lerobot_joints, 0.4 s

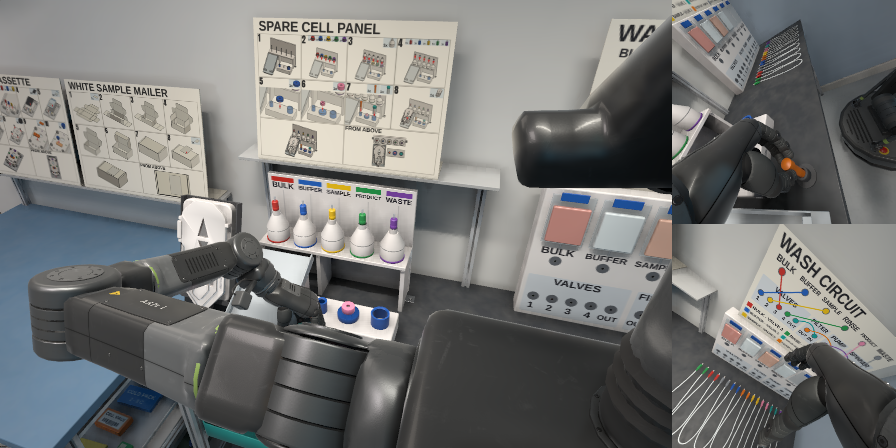R joints 109 45 -58 98 -100 110 -132, 449 -227 1345, 0 0 -100, 100 0 0, 96, tips 15 -12 123, 21 106 124, 4 106 125, -13 107 122, -28 104 102. L joints 39 84 -61 96 123 -58 -74, 341 399 908, -9 -4 -100, -37 93 -1, 13, tips 15 -31 125, 24 -60 125, 6 -60 126, -10 -40 66, -22 -39 59. Torso joints 364. Base. Camera -209 125 1567, 80 28 -53, 32 -95 -2
{"right_j1.pos": 109.4, "right_j2.pos": 44.5, "right_j3.pos": -58.2, "right_j4.pos": 97.5, "right_j5.pos": -100.5, "right_j6.pos": 110.3, "right_j7.pos": -132.3, "right_grip.pos": 100, "right_thumb_x.pos": 15.0, "right_thumb_y.pos": -11.9, "right_thumb_z.pos": 123.1, "right_index_x.pos": 21.1, "right_index_y.pos": 105.6, "right_index_z.pos": 124.2, "right_middle_x.pos": 4.0, "right_middle_y.pos": 106.2, "right_middle_z.pos": 125.3, "right_ring_x.pos": -12.5, "right_ring_y.pos": 106.7, "right_ring_z.pos": 121.6, "right_little_x.pos": -28.2, "right_little_y.pos": 104.3, "right_little_z.pos": 102.2, "left_j1.pos": 39.3, "left_j2.pos": 83.7, "left_j3.pos": -60.6, "left_j4.pos": 95.5, "left_j5.pos": 123.2, "left_j6.pos": -57.8, "left_j7.pos": -73.5, "left_grip.pos": 14, "left_thumb_x.pos": 15.2, "left_thumb_y.pos": -31.4, "left_thumb_z.pos": 124.7, "left_index_x.pos": 24.0, "left_index_y.pos": -60.0, "left_index_z.pos": 125.3, "left_middle_x.pos": 6.2, "left_middle_y.pos": -59.5, "left_middle_z.pos": 125.7, "left_ring_x.pos": -10.3, "left_ring_y.pos": -40.0, "left_ring_z.pos": 66.0, "left_little_x.pos": -21.7, "left_little_y.pos": -39.2, "left_little_z.pos": 59.4, "t1.pos": 363.7, "forward.pos": 0.0, "left.pos": 0.0, "turn_left.pos": 0.0}

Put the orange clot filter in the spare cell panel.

{"right_j1.pos": 109.4, "right_j2.pos": 44.5, "right_j3.pos": -58.2, "right_j4.pos": 97.6, "right_j5.pos": -100.5, "right_j6.pos": 110.3, "right_j7.pos": -132.3, "right_grip.pos": 100, "right_thumb_x.pos": 14.9, "right_thumb_y.pos": -11.9, "right_thumb_z.pos": 123.1, "right_index_x.pos": 21.1, "right_index_y.pos": 105.6, "right_index_z.pos": 124.2, "right_middle_x.pos": 3.9, "right_middle_y.pos": 106.2, "right_middle_z.pos": 125.3, "right_ring_x.pos": -12.6, "right_ring_y.pos": 106.7, "right_ring_z.pos": 121.6, "right_little_x.pos": -28.2, "right_little_y.pos": 104.3, "right_little_z.pos": 102.2, "left_j1.pos": 40.3, "left_j2.pos": 84.7, "left_j3.pos": -59.8, "left_j4.pos": 96.5, "left_j5.pos": 123.2, "left_j6.pos": -59.1, "left_j7.pos": -72.2, "left_grip.pos": 0, "left_thumb_x.pos": 15.5, "left_thumb_y.pos": -36.9, "left_thumb_z.pos": 122.6, "left_index_x.pos": 23.3, "left_index_y.pos": -57.4, "left_index_z.pos": 124.6, "left_middle_x.pos": 6.2, "left_middle_y.pos": -57.1, "left_middle_z.pos": 124.2, "left_ring_x.pos": -10.3, "left_ring_y.pos": -40.4, "left_ring_z.pos": 65.0, "left_little_x.pos": -21.1, "left_little_y.pos": -39.2, "left_little_z.pos": 58.4, "t1.pos": 363.7, "forward.pos": -0.3, "left.pos": -0.1, "turn_left.pos": 0.0}
